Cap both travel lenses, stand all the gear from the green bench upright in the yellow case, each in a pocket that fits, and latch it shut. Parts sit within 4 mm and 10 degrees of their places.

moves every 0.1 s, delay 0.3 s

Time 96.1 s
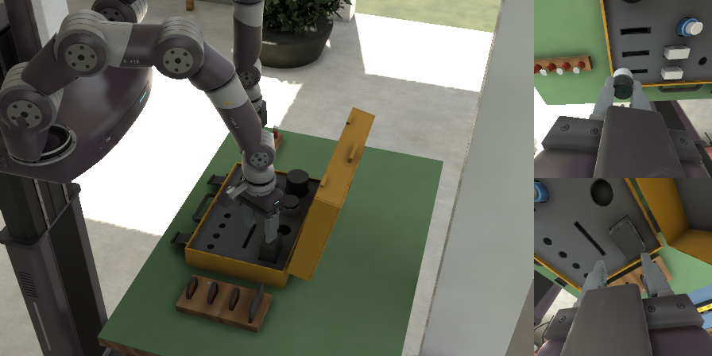C539 R494764523500600501572500431055e458647520 L487762596500600501445501417028e480635596

R483516461500486500500 L519500440
R489512470499491500500 L522508443499499500500
R493508479499495500500 L523515449
R496504490 L520520460
R498501498e496505499 L517523471e505519489
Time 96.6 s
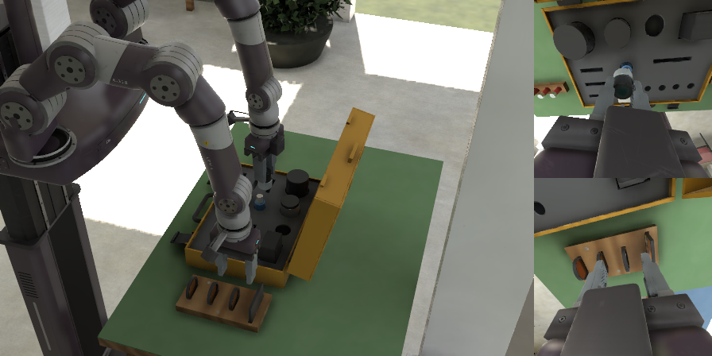C539 R481773497500600501594501465055e458649502 L498757561500600502444501417028e474635575

L512522483
L507518491
L503510497
hold
hold
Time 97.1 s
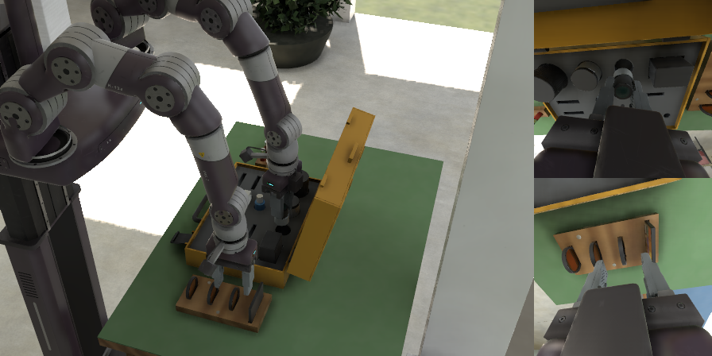C539 R479775493500600501595501467055e456652498 L507769544499600501444501417028e477650564

hold
hold
hold
R500499502 L500500502
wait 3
R498508501499500500466 L499504501
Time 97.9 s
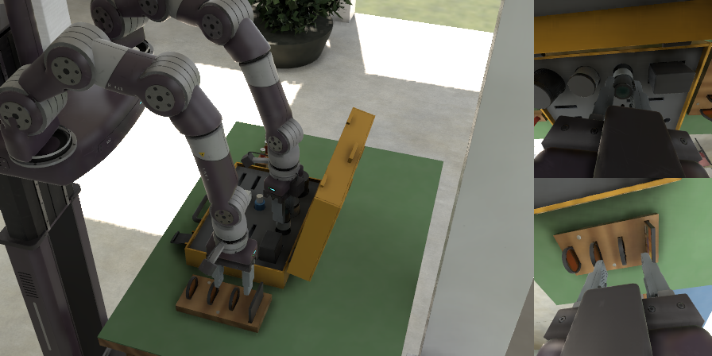C539 R479775493500600501594501467055e456652499 L508770543500600501444501417028e477654563

R498517501 L499508501499500500500
R500518501 L499510501
R500514501 L500509501
R499507501 L499510501
L499512501
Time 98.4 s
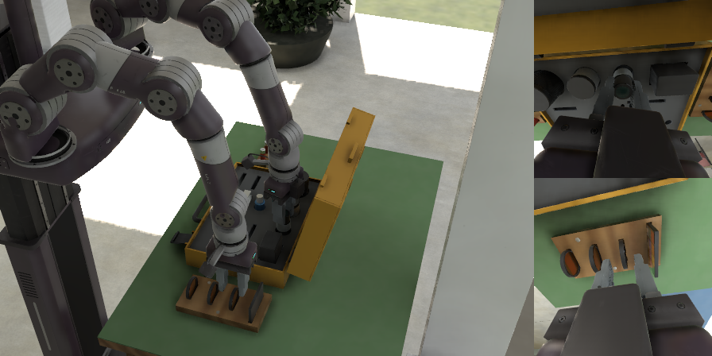C539 R479777493499600500594501467035e457655499 L508772544500600501444501417028e478655564

L499509501
L499504501
L499501501
R499499500
hold
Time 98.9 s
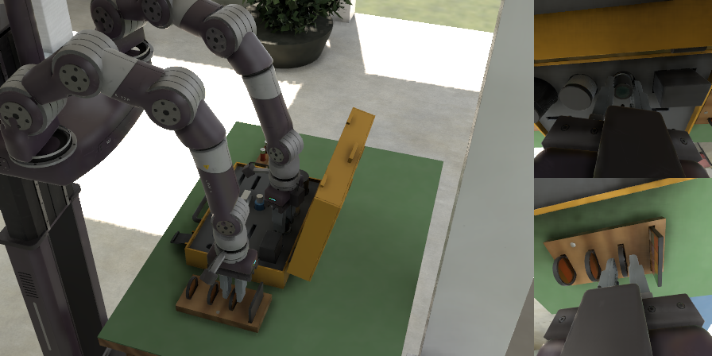C539 R479783493499600500594501467021e458659499 L508779544500600500444500417028e479661563

hold
R499499501500500500479 L499499500500500500510
L499499500500500500509
hold
hold
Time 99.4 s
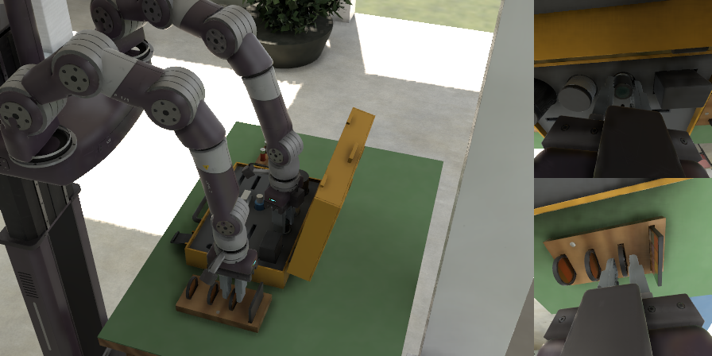C539 R479783493499600500594500467021e458659499 L508779544500600500444500417028e479661563

R499497500 L499498501
R499489501 L499490502
R499480502 L499482503
R498475510 L497479508500504500500
R498473520500499500500 L495480515500508500500
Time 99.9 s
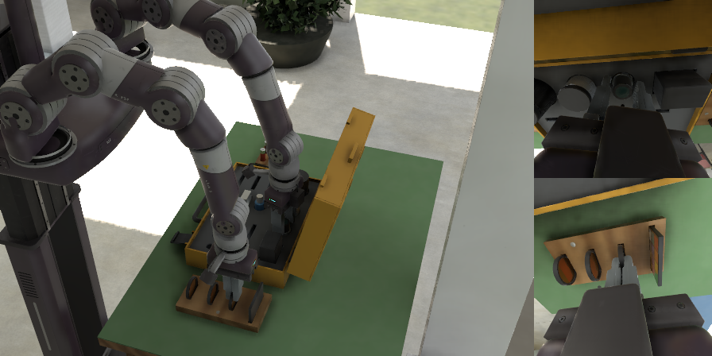C539 R479782493499600500594501467006e458659499 L508779543500600500444500417037e479661563

R498472535500498500500 L493480527500515500500
R498473548501498501500 L491481539500521500500
R499474558 L492483550500525500500
R500475562 L493487558501528500500
R500477564501501500500 L494492562501527500500
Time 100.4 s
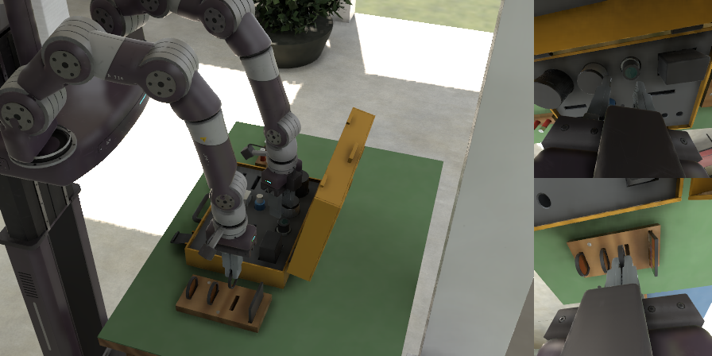C539 R479770501500600499595500468006e455646506 L506769550500600500434500425037e478650568

R501480565501502500500 L496497562501524501500
R501486566 L499500562501519500500
R499493566 L501503561501515500500
R498500566 L501504562501511500500
R498507566 L501506562501507500500
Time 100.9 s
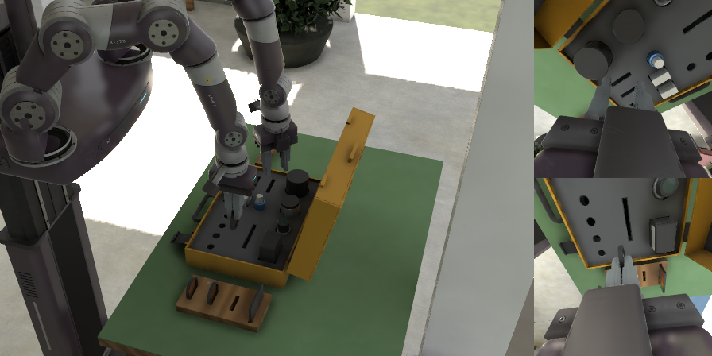C539 R480757534500600499595500468006e451636528 L503763580500600499407499464037e481640587

R498514565 L500507562501504500500
R499518561 L500509561501502500500
R500520552 L500510558
R501521542 L499511556
R502518530 L498512548
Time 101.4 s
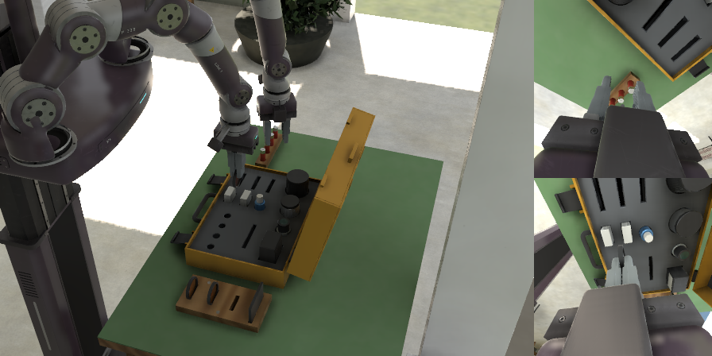C539 R480758569499600499595500468006e448642550 L504766614499600499402499482037e484642612

R502514519 L498512539502499499500
R500508509 L499511529502498499500
L499510519
L499506509
R499499499
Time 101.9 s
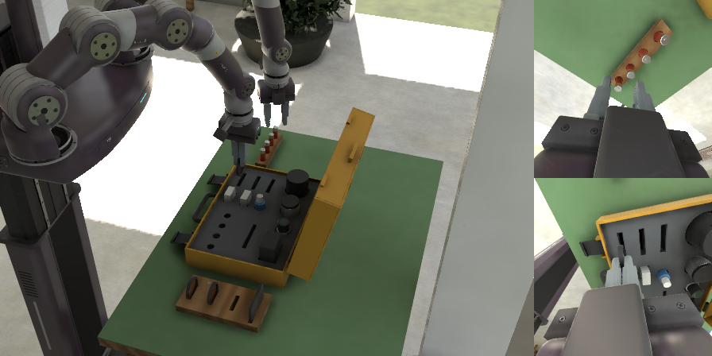C539 R481768589499600499595501468006e447657562 L505772639499600499402499482037e483649633

L499499500500500500500
hold
hold
hold
hold
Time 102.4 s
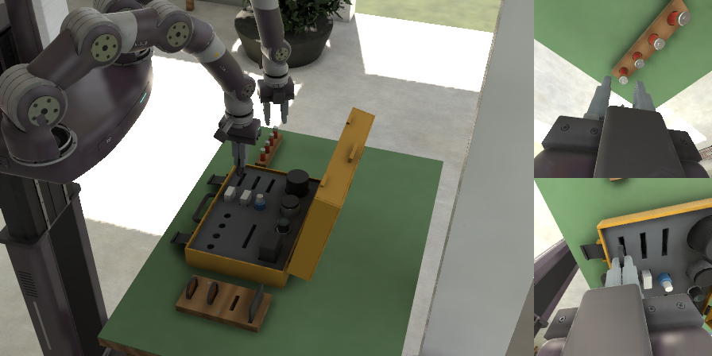C539 R481769591499600500595501468006e447658562 L505776646500600499402500481037e482653636

L498498498
R499499498
hold
L499499499
hold
hold
